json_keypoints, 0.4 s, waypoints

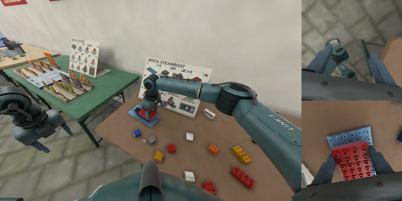R 514 -5 821, -1 0 -100, -80 60 1, 63. L 317 366 881, 0 0 -100, 85 -52 0, 73. Base. Head 0 40. Camera 114 0 1259, 77 0 -64, 0 -100 0
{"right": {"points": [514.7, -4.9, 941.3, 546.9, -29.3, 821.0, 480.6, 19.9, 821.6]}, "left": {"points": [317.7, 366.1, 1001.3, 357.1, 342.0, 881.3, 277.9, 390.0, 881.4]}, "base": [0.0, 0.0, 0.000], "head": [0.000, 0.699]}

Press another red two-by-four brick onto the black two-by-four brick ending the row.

{"right": {"points": [514.8, -4.2, 927.7, 543.1, -25.6, 807.5, 484.9, 17.7, 808.0]}, "left": {"points": [317.8, 366.1, 1001.5, 357.2, 342.0, 881.5, 278.1, 390.0, 881.5]}, "base": [-0.1, 0.0, 0.000]}
